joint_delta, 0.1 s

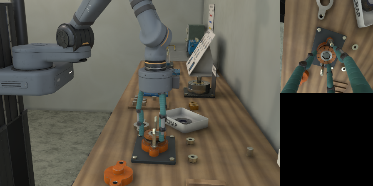R joints -4 35 35 115 -8 34 -10, 510 -166 913, 1 0 -100, 50 86 1, 68. Torso joints 803. Base. Camera 549 -1053 1295, -9 96 -28, 100 10 0

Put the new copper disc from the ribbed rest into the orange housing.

R498503511502505485503491 B500500500
